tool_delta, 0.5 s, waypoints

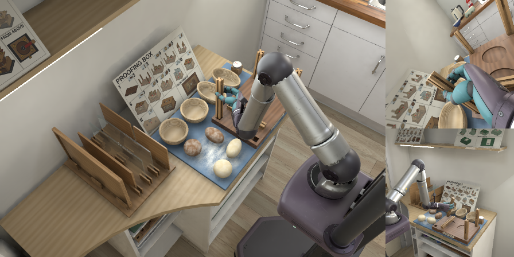R 105 1113 955, -76 20 62, 65 14 75, 18, tips 16 30 124, 24 64 125, 6 63 125, -10 42 56, -22 42 51. Base. Camera 1283, -1 82 57, 100 1 0

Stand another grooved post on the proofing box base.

R482481481499518483485t499516496i499492497m500491496r499501499l501499500 B500500500
